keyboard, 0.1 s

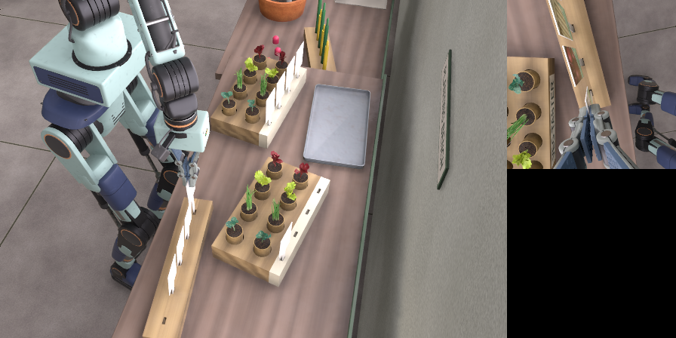R -137 926 732, 0 100 0, -99 0 16, 0. Camera 1091, 0 77 63, 100 0 0

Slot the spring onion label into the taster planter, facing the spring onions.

> d3 r22 s1 x1
